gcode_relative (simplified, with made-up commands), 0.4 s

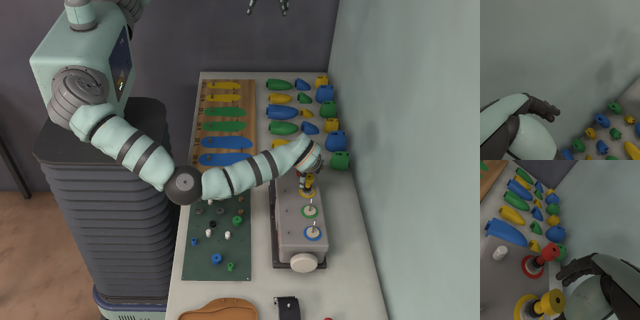R 595 -180 1014, 0 0 -100, 57 82 0, 64, tips 13 1 105, 20 78 105, 6 78 106. L 471 144 1347, 0 0 -100, -100 0 0, 81, tips 13 10 103, 18 -89 104, 3 -90 105. Base. Camera 411 -997 1873, -1 72 -70, 100 1 0

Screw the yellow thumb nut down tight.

T1 G91 G1 X-0.1 Y-0.3 Z0.0 A0.0 B0.0 C0.0 S59.4
T1 M100 (thumb) 0.1 3.7 0.0
T1 M100 (index) 0.0 -5.2 0.0
T1 M100 (middle) 0.0 -5.2 0.0
T2 G91 G1 X-0.1 Y-0.4 Z0.1
